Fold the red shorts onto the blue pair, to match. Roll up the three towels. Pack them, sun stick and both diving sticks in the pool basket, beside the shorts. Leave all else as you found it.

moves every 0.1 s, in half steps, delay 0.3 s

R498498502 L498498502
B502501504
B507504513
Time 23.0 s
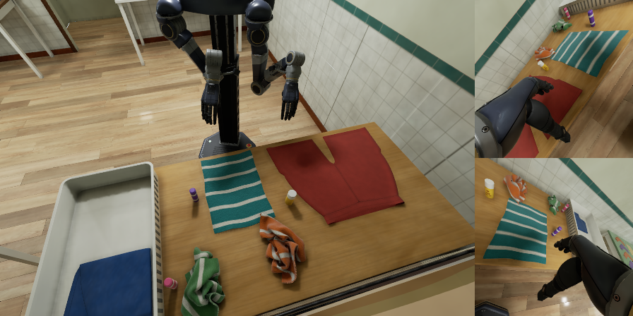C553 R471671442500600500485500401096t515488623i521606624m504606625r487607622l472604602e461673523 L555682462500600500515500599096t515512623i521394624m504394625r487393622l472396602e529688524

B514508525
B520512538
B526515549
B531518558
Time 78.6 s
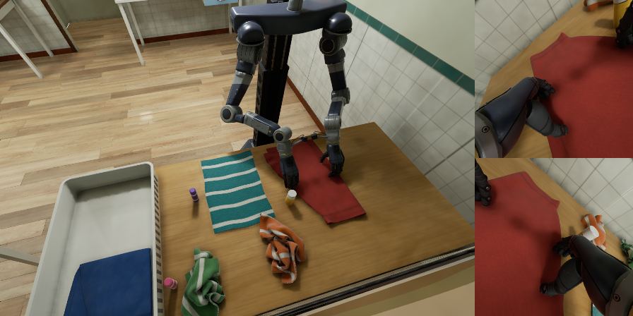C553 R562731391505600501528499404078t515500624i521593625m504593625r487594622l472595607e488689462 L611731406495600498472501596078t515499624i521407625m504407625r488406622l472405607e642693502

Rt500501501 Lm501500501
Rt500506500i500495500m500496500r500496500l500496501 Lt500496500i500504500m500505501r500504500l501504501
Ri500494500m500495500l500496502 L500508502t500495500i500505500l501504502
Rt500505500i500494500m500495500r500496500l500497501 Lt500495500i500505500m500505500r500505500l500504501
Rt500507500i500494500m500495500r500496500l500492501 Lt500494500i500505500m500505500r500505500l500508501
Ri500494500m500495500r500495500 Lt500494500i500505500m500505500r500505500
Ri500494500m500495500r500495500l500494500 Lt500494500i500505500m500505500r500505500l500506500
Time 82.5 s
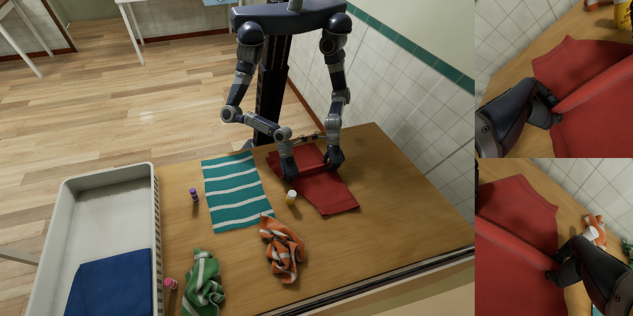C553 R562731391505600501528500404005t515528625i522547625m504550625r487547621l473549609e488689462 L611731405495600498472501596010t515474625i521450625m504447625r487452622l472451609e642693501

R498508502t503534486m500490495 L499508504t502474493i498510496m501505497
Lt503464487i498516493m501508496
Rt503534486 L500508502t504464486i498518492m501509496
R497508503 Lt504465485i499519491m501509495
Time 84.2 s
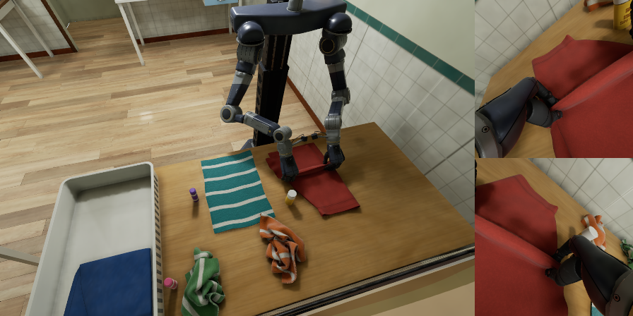C553 R562730391505600501528499404003t516531625i522549625m508549626r487547621l473549609e488688462 L611730406495600498472501596003t516469625i522451625m506450626r487452622l472451609e642693501

Lt503463484m502511494
hold
hold
hold
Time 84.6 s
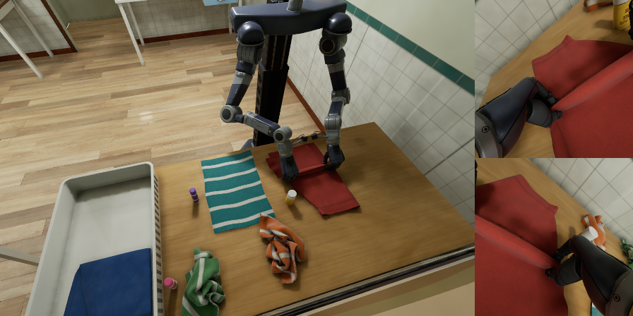C553 R562730391505600501528499404003t516531625i522549625m508549626r487547621l473549609e488688462 L611730405495600498472501596003t516469625i522451625m504450626r487452622l472451609e642693501

hold
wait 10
R499482504498500500500 L498482502498500500500
R499454504496500499500 L499454504496500499500
R498438502491502498500 L501438504493500497500
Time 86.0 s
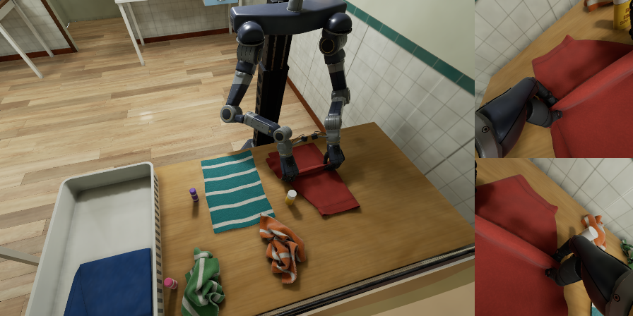C553 R562730391505600501528499404003t516531625i522549625m508549626r487547621l473549609e488688462 L611730406495600498472501596003t516469625i522451625m507450626r487452622l472451609e642693501

R497434505492500500500 L501434504493500497500
R499434504494500499500e492484481 L500434502493500497500e514486481
R500436502493500497500i496481491e491484479 L500436502494500499500e516484480
R500438502491500498500e495488485 L500438502491500498500e513486483
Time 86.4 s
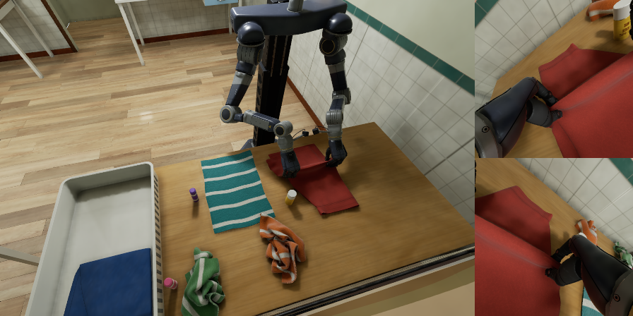C553 R562719391506600496528495404003t516531625i522550625m508549626r487547621l473549609e487688461 L611719406497600494472505596003t516468625i522450625m507450626r487452622l472451609e643692500

R499438504489500496500e495490487 L498436502489500496500e511488483
R499436504489500496500 L498436502489500496500
R498436502489500496500 L499436504489500496500
R500436502489500496500 L501436504489500496500
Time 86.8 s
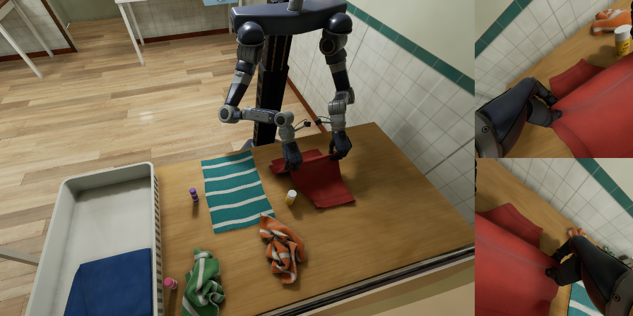C553 R562705391508599489528487405003t516531625i522550625m508549626r487547621l473549609e486685458 L611705405498599487472512595003t516468625i522450626m507450626r487452622l472451609e646689497

R498438502489500498500 L500438502489500498500
R498438502489500498500e495480479 L500438502489500498500e513480477
R501436504489500496500e495478479 L500436502489500496500e513478475
R501436504489500496500e499480478 L499436504489500496500e511478473
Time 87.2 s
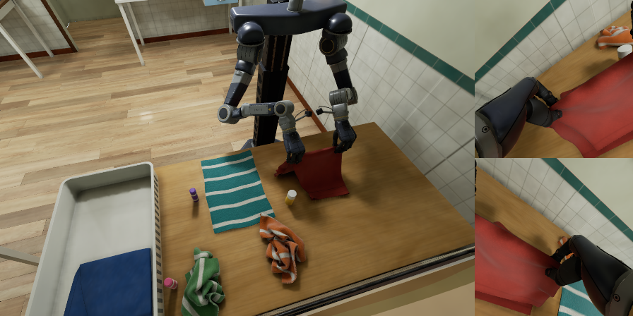C553 R562691391511598481527479406003t516531625i522550625m508549626r487547621l473549609e485683454 L611691405501598478473521594003t516468625i522450626m507450626r487452622l472451609e648687493

R500438502489500496500e499482478 L499438504489500496500e511480473
R498438502487500497500e499480478 L500438502487500497500e509478474
R500438502487500497500 L500438502487500497500e509476474
R500438502487500497500 L500436500487500497500
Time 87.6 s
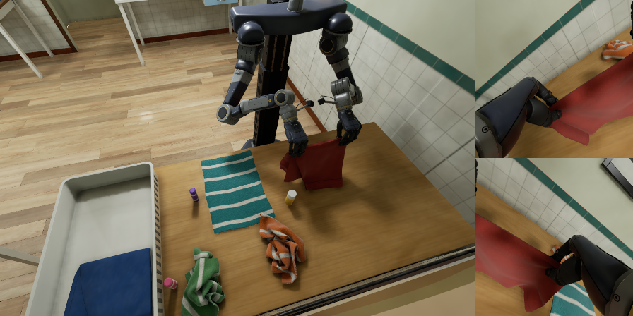C553 R562677391513595473526470408003t516532625i522550625m508549626r487547621l473549609e485678449 L611677405503595470473530592003t516468625i522450626m507450627r487452622l472451609e651682487

R500436502485498495500 L500438500485500495500
R500436498485500495500 L500438500485500495500
R502438498485500495500 L502438498485500495500
R501440496485500495500e502474479 L501438496485500495500e509470476
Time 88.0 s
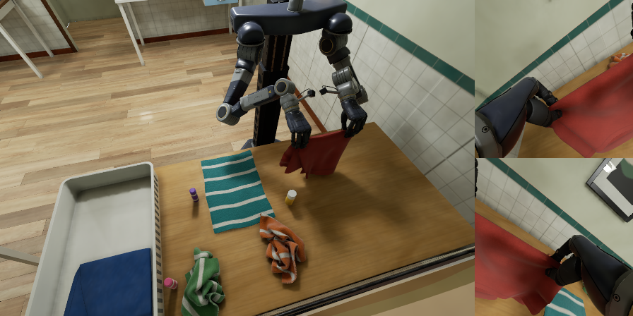C553 R562663390516591463526460412003t516532625i522550625m508549626r487547621l473549609e485674445 L612663404506591460474540588003t516468625i522450626m507450627r487452622l472451609e652677482

R501438494485500495500e499472478 L501438496485500495500e509468476
R503438495485500495500e504472479 L503436493485500495500e506470478
R503442495485500495500 L503442493485500497500e504474481
R502464498 L502464498489500498500
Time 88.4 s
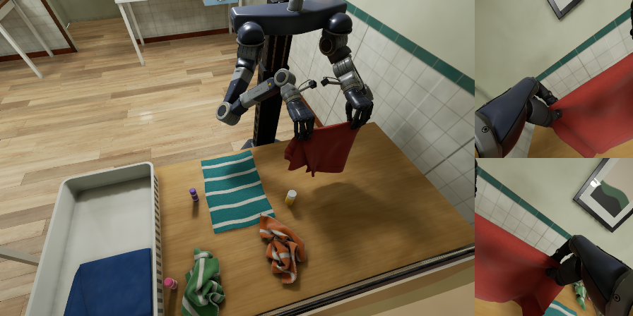C553 R563649388519586453524449417003t516532625i522550625m508549626r487547621l473549609e486668440 L612649403509586450476551583003t516467625i522450626m507450627r487452622l472451609e654670476

R498488502496500499500
R498498502
hold
hold
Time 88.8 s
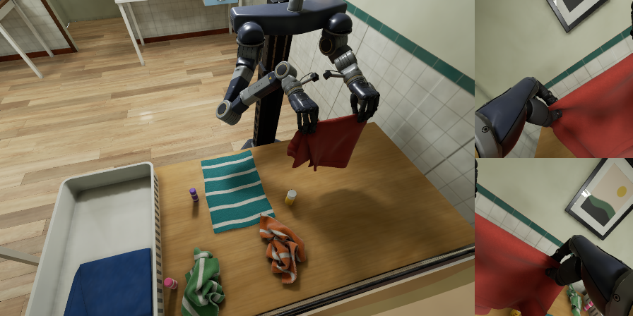C553 R563641387521582447523443421003t516532625i522550625m508549626r487547621l473549609e486665437 L613641401511582444477557579002t516467625i522450626m507450627r487452622l472451609e654667473

hold
hold
R499500504
hold
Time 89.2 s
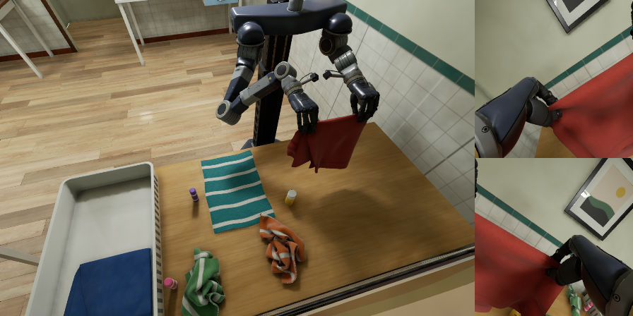C553 R563641387521582447523443421003t516532625i522550625m508549626r487547621l473549609e486665438 L612641401511582444477557579002t516467625i522450626m507450627r487452622l472451609e654667473

hold
R498498502
hold
hold
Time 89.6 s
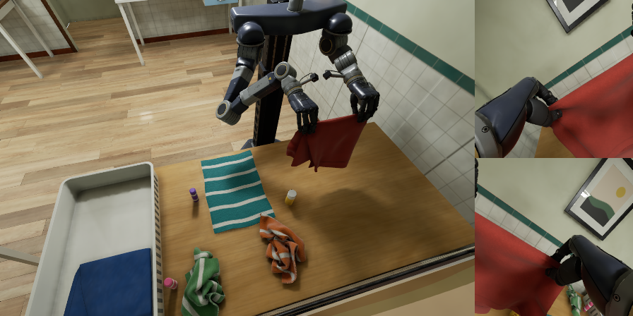C553 R563641387521582447523443421003t516532625i522550625m508549626r487547621l473549609e486665438 L612641401511582444477557579002t516467625i522450626m507450627r487452622l472451609e654667473

hold
hold
hold
hold
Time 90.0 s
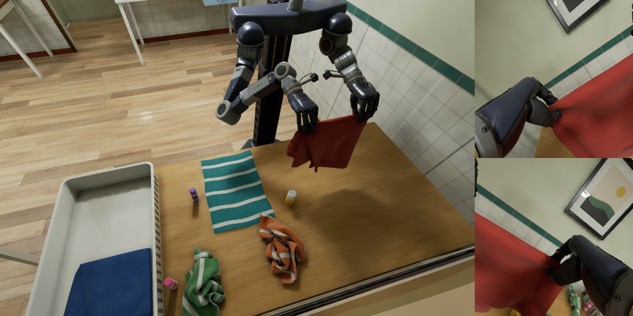C553 R563641387521582447523443421003t516532625i522550625m508549626r487547621l473549609e486665438 L612641401511582444477557579002t516467625i522450626m507450627r487452622l472451609e654667473

hold
hold
hold
hold
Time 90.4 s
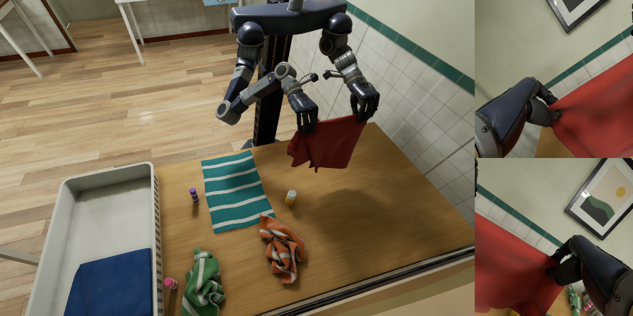C553 R563641387521582447523443421003t516532625i522550625m508549626r487547621l473549609e486665438 L612641401511582444477557579002t516467625i522450626m507450627r487452622l472451609e654667473

hold
hold
hold
hold
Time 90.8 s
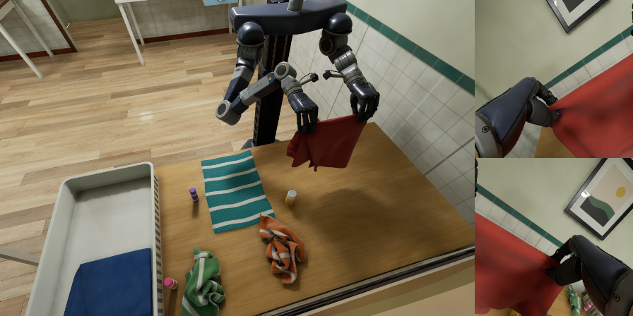C553 R563641387521582447523443421003t516532625i522550625m508549626r487547621l473549609e486665438 L612641401511582444477557579002t516467625i522450626m507450627r487452622l472451609e654667473

hold
hold
hold
hold
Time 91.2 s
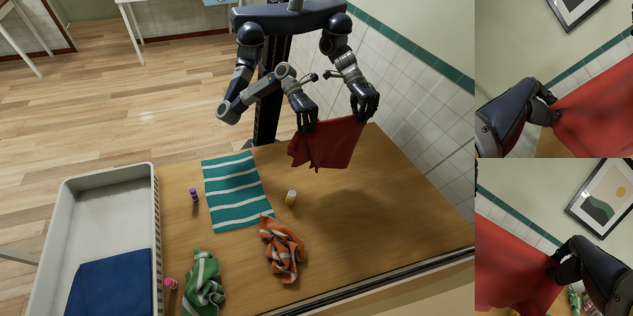C553 R563641387521582447523443421003t516532625i522550626m508549626r487547621l473549609e486665438 L612641401511582444477557579002t516467625i522450626m507450627r487452622l472451609e654667473

hold
hold
hold
hold
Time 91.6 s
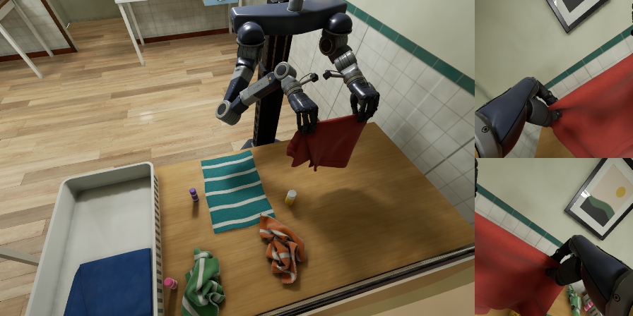C553 R563641387521582447523443421003t516532625i522550625m508549626r487547621l473549609e486665438 L612641401511582444477557579002t516467625i522450626m507450627r487452622l472451609e654667473

hold
hold
hold
hold
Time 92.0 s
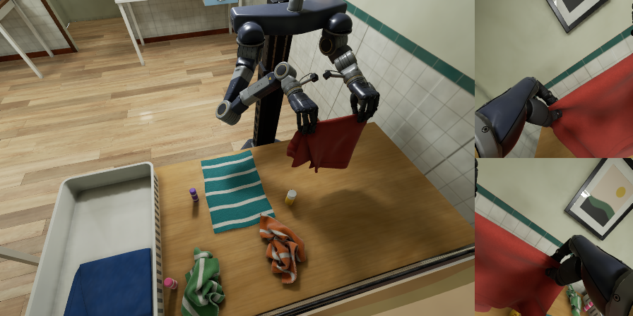C553 R563641387521582447523443421003t516532625i522550625m508549626r487547621l473549609e486665438 L612641401511582444477557579002t516467625i522450626m507450627r487452622l472451609e654667473

hold
hold
hold
hold
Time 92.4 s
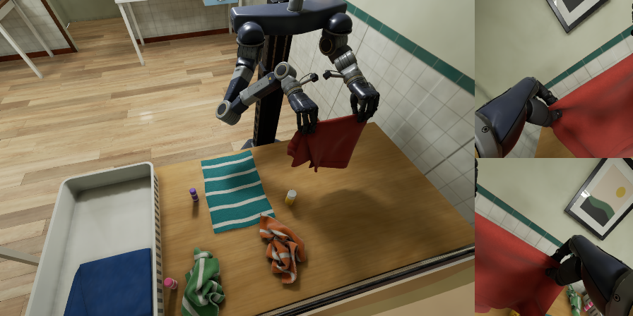C553 R563641387521582447523443421003t516532625i522550625m508549626r487547621l473549609e486665438 L612641401511582444477557579002t516467625i522450626m507450627r487452622l472451609e654667473

hold
hold
hold
hold
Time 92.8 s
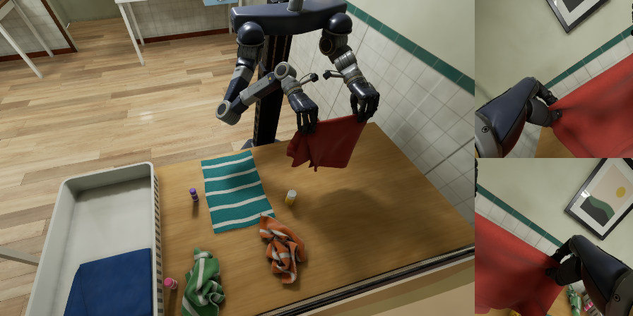C553 R563641387521582447523443421003t516532625i522550626m508549626r487547621l473549609e486665438 L612641401511582444477557579002t516467625i522450626m507450627r487452622l472451609e654667473

hold
hold
hold
hold
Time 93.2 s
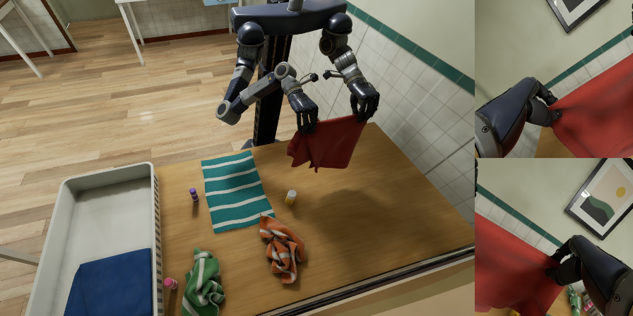C553 R563641387521582447523443421003t516532625i522550625m508549626r487547621l473549609e486665438 L612641401511582444477557579002t516467625i522450626m507450627r487452622l472451609e654667473

R498490502e502490498 L499490504e500490498
R498474502e502474498 L499474504e500476498
R501460504500500500500e503462497 L501460504e499462496
R501452504e505456495 L501452504e499456494
R499454504e502458498 L501454504e497458495
R498458502e500462500 L500460502e498462498
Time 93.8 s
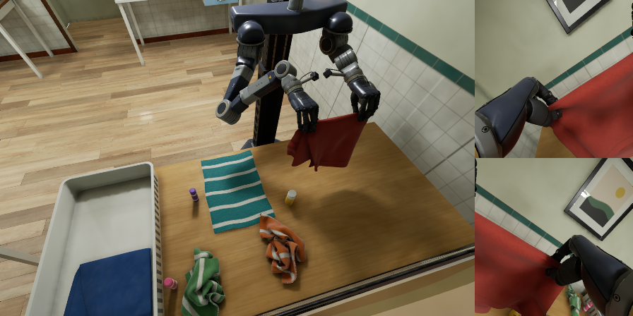C553 R563637387521582447523443421003t516532625i522550625m508549626r487547621l473549609e486660437 L612637401511582444477557579002t516467625i522450626m507450627r487452622l472451609e654662473

R498470502e499470504 L498470502e499468504
R498486502e498482509 Le500482508
L501496504
hold
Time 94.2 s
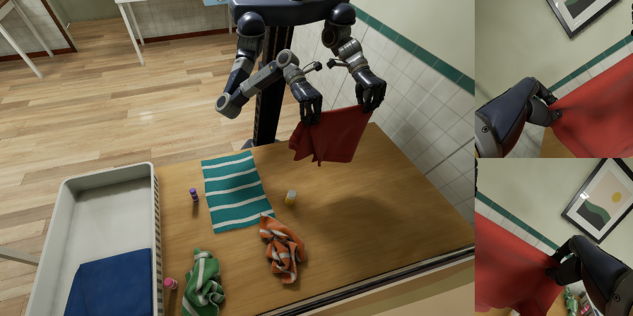C553 R563628387521582447523443421003t516532625i522550626m508549626r487547621l473549609e486652437 L612628401511582444477557579002t516467625i522450626m507450627r487452622l472451609e654654472

hold
hold
hold
hold
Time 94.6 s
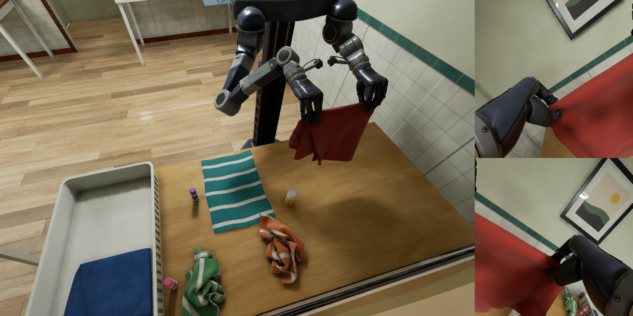C553 R563628387521582447523443421003t516532625i522550626m508549626r487547621l473549609e486651438 L612627401511582444477557579002t516467625i522450626m507450627r487452622l472451609e654653473

hold
B501497500
B501492500
B502486501
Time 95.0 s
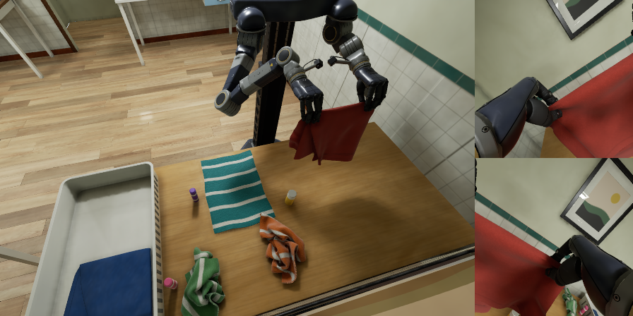C553 R563627387521582447523443421003t516532625i522550626m508549626r487547621l473549609e486651438 L612627401511582444477557579002t516467625i522450626m507450627r487452622l472451609e654653473

B503481501
R492498502 B504477501
B505472500
B506467501
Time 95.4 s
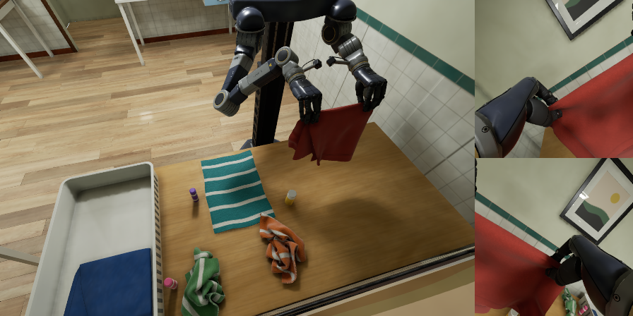C553 R560627386521582447523443421003t516532625i522550626m508549626r487547621l473549609e481651435 L609627400511582444477557579002t516467625i522450626m507450627r487452622l472451609e649653471

B506463502
B507460502
B508455501
B508451501
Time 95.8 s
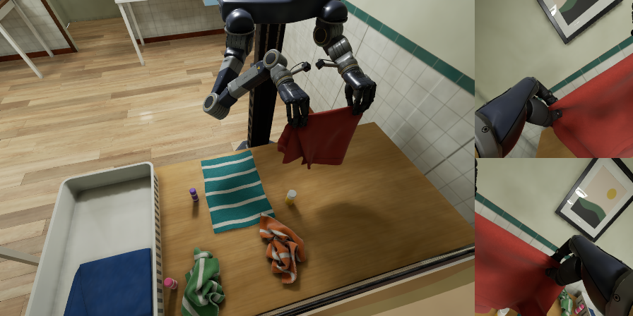C553 R548627380521582447523443421003t516532625i522550626m508549626r487547621l473549609e468651429 L597627395511582444476557579002t516467625i522450626m507450627r487452622l472451609e636653466

B509448502
B510445502
B510442502
B510439502
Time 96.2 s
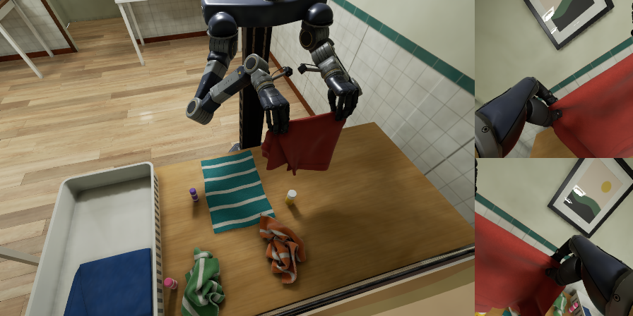C553 R529627372521582447524443421003t516532625i522550626m508549626r487547621l473549609e448651420 L578627387511582444476557579002t516467625i522450626m507450627r487452622l472451609e616653458

B511437502
B511435502
B511433502
B512432502
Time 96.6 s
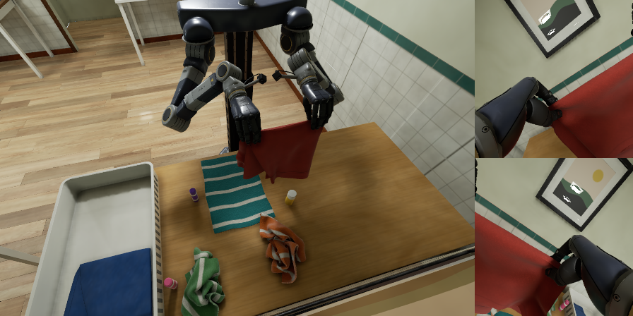C553 R505627361522582447524443422003t516532625i522550626m508549626r487547621l473549609e424651409 L555627376512582444476557578002t516467625i522450626m507450627r487452622l472451609e592653448

B512431503
B512431503
B512431502
B512431502
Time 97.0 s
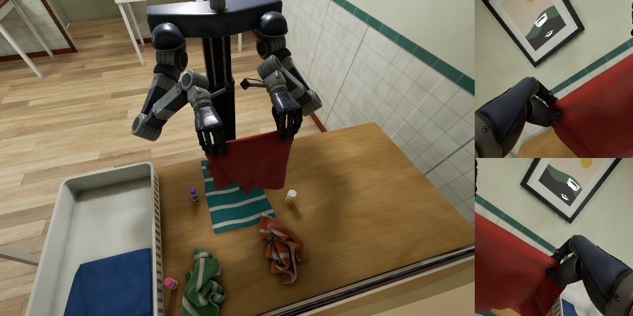C553 R478627349522582447525443422003t516532625i522550625m508549626r487547621l473549609e396651396 L527627364512582444475557578002t516467625i522450626m507450627r487452622l472451609e564653436

B512432503
B512433502
B511434502
B511435502
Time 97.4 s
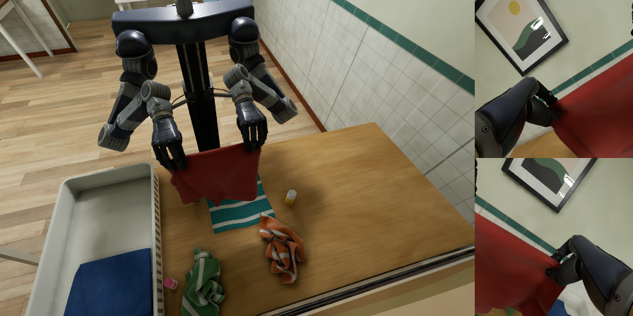C553 R451627336522582447525443422003t516532625i522550626m508549626r487547621l473549609e369651382 L500627352512582444475557578002t516467625i522450626m507450627r487452622l472451609e536653424

B511437502
B510440502
B510443502
B510446502
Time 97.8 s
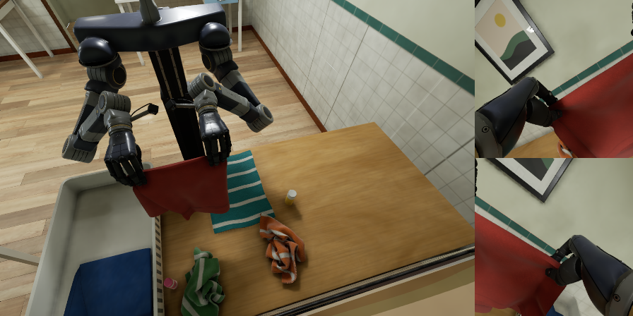C553 R424627323523582448526443422003t516532625i522550626m508549626r487547621l473549609e342651370 L473627339513582444474557578002t516467625i522450626m507450627r487452622l472451609e509653412

B509449502
B508453502
B507457502
B507461501
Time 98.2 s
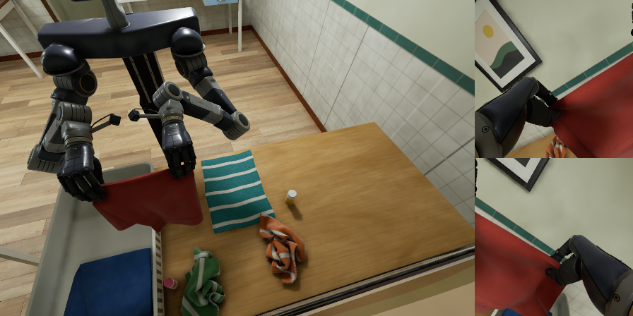C553 R402627312523582448526443422003t516532625i522550625m508549626r487547621l473549609e321651359 L451627329513582444474557578002t516467625i522450626m507450627r487452622l472451609e487653402

B506465501
B505469501
B504474501
B504479501
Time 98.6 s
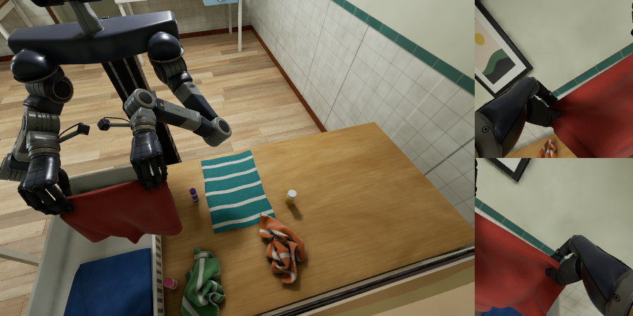C553 R385627304524582448527443422003t516532625i522550625m508549626r487547621l473549609e305651350 L434627321514582444473557578002t516467625i522450626m507450627r487452622l472451609e471653394

B503483501
B502488500
L503498503 B501494500
hold
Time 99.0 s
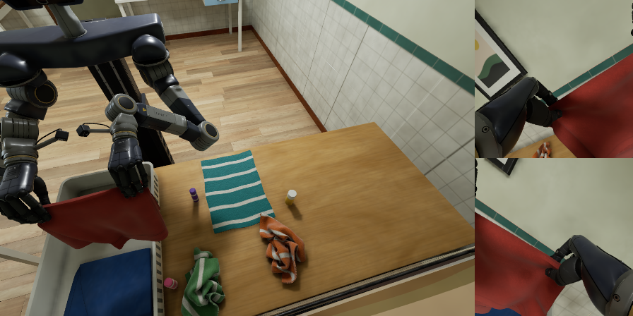C553 R376627300524582448527443422003t516532625i522550625m508549626r487547621l473549609e296651346 L424627316514582444473557578002t516467625i522450626m507450627r487452622l472451609e462653390

hold
hold
hold
hold
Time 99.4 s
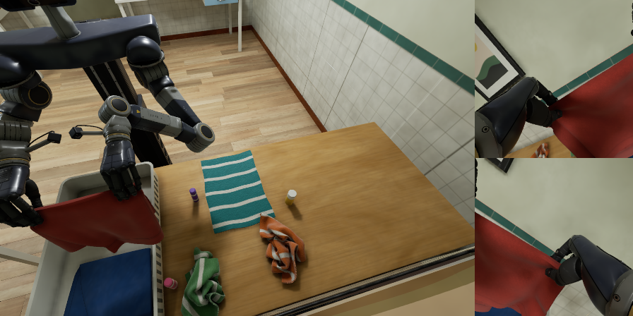C553 R374627298524582448527443422003t516532625i522550625m508549626r487547621l473549609e294651345 L422627315514582444473557578002t516467625i522450626m507450627r487452622l472451609e461653390

hold
hold
hold
hold
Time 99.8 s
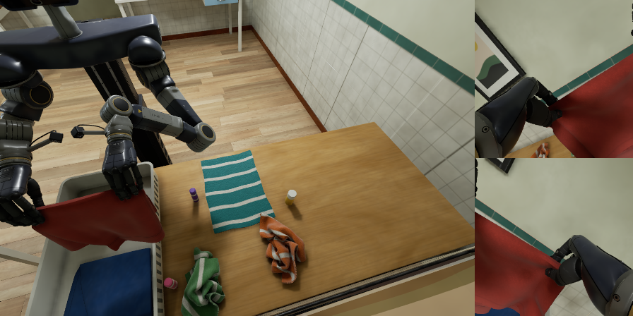C553 R374627299524582448527443422003t516532625i522550625m508549626r487547621l473549609e295651345 L423627315514582444473557578002t516467625i522450626m507450627r487452622l472451609e461653390

hold
hold
hold
hold
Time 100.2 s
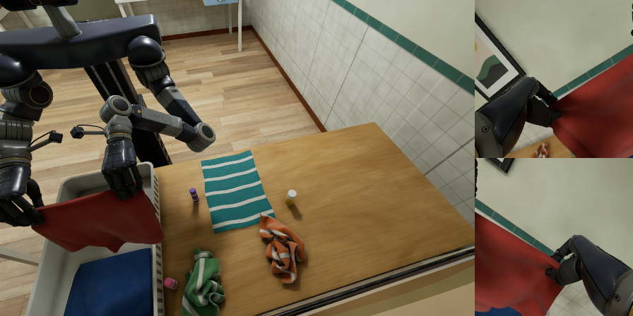C553 R374627299524582448527443422003t516532625i522550625m508549626r487547621l473549609e294651345 L423627315514582444473557578002t516467625i522450626m507450627r487452622l472451609e461653390

hold
hold
hold
hold
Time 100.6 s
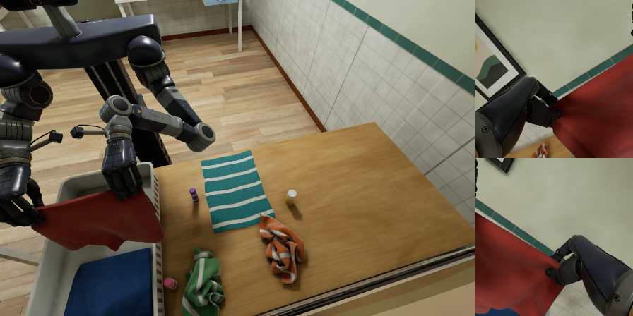C553 R374627299524582448527443422003t516532625i522550625m508549626r487547621l473549609e294651345 L423627315514582444473557578002t516467625i522450626m507450627r487452622l472451609e461653390

hold
hold
hold
hold
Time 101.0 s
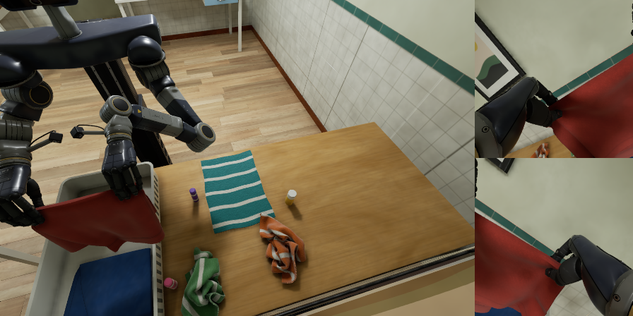C553 R374627299524582448527443422003t516532625i522550625m508549626r487547621l473549609e294651345 L423627315514582444473557578002t516467625i522450626m507450627r487452622l472451609e461653390

hold
hold
hold
hold
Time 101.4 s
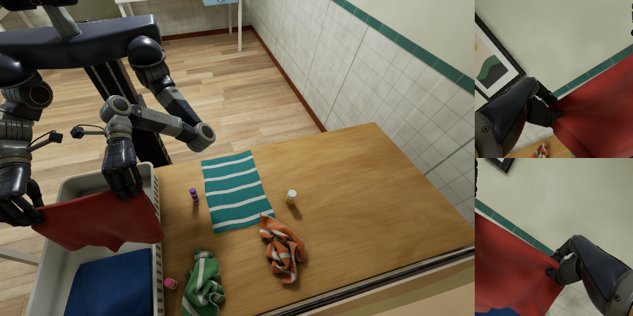C553 R374627299524582448527443422003t516532625i522550625m508549626r487547621l473549609e294651345 L423627315514582444473557578002t516467625i522450626m507450627r487452622l472451609e461653390

hold
hold
R482498483 L482498481
R464500465498502498500 L466500458498502498500
R458502456 L458502450
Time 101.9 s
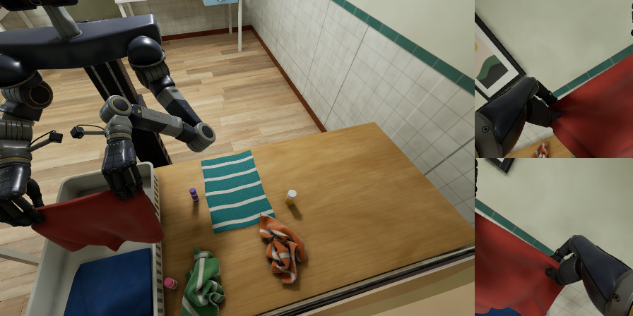C553 R374627299524582448527443422003t516532625i522550625m508549626r487547621l473549609e294651345 L423627315514582444473557578002t516467625i522450626m507450627r487452622l472451609e461653390

R459502454498502498500 L461502451498502498500
R464502455 L465502452496504501500
R468504458498504500500e478502513 L471504453e483488479
R473504459496504499500e482500510 L474504455498502498500
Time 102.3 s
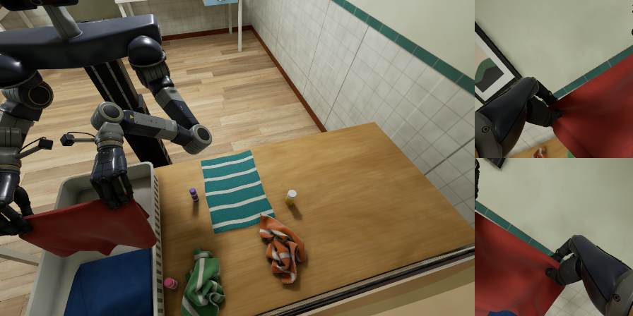C553 R367628290524581447526442423003t516532625i522550625m508549626r487547621l473549609e289653349 L416628306514582444474558577002t516467625i522450626m507450627r487452622l472451609e455651383

R474506456 L476506454498502498500
R476508456498502498500 L480508453496502501500
R480508457 L484506454496504499500
R487508458498502500500 L488508455
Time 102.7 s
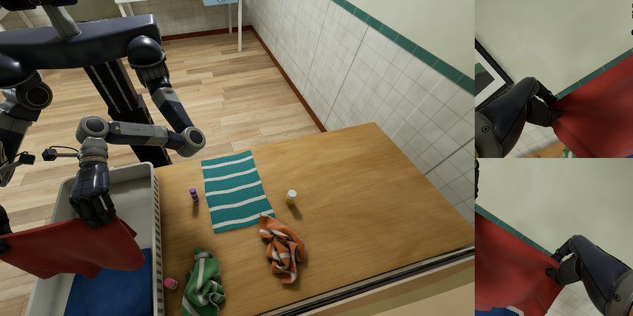C553 R360629280523580445524441423003t516532625i522550625m508549626r487547621l473549609e285654351 L409629295513581443476559577002t516467625i522450626m507450627r487452622l472451609e451648378

R491506457496504501500 L490508455498502500500
R495506458496504499500 L497508456496502501500
R499508459 L501508457496504499500e496490493
R505510458496502499500 L507510456496502499500e496488493
